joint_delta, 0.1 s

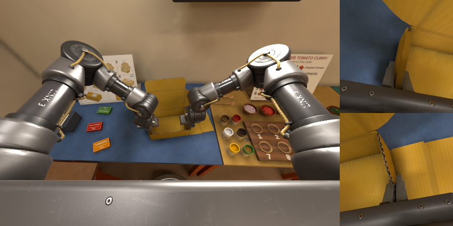R joints 92 11 -125 112 -57 -31 0, 482 -105 17, 34 4 -94, 13 -99 0, 3. L joints 93 6 -128 117 -64 -33 28, 459 121 21, 38 5 -92, 14 -99 0, 10. Torso joints 740. Base. Head 0 54. Camera 116 0 626, 59 0 -81, 0 -100 0

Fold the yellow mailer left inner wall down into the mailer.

R494500498492506497492507 L490481482503480446541490 T498 B500500500
